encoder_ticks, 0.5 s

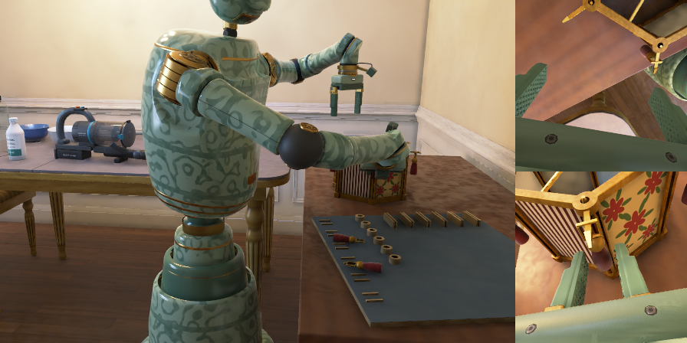R joints 76 13 -84 75 135 -55 -51, 479 134 109, -22 84 -50, 97 24 -2, 31. L joints 21 86 8 130 149 -135 62, 341 392 241, 1 0 -100, -50 -87 0, 110. Torso joints 275. Base. Camera 607 -1177 435, -34 91 -25, 94 35 1
2912,2191,1097,2904,3580,1425,1467,31,2282,3026,2141,3527,3749,511,2753,110,275,0,0,2048

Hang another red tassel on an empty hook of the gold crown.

2930,2258,1107,2943,3619,1386,1459,31,2284,3028,2140,3528,3750,513,2752,110,275,0,0,2048
